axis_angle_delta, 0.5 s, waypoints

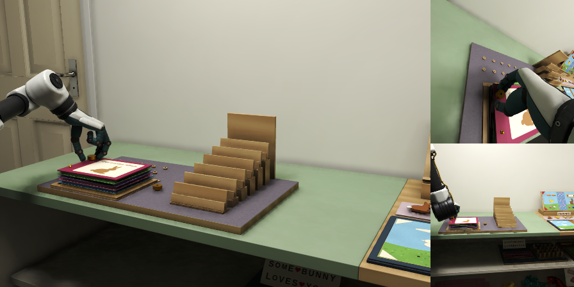R 369 -378 79, -1 0 -100, 70 -71 0, 27, tips 14 25 124, 24 66 125, 6 68 125, -10 43 56, -22 42 51. Base. Camera -793 -989 400, 95 21 -23, 21 -98 -1

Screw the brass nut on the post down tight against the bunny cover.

position: -0.2 -0.3 0.0; rotation: 0.01 -0.01 1.00 59.4; gripper: 2.9; thumb: 0.1 0.0 0.0; index: 0.0 0.2 0.0; middle: 0.0 0.0 0.0; ring: 0.0 -0.2 0.6; little: 0.0 -0.2 0.5
base: 0.0 0.0 0.0
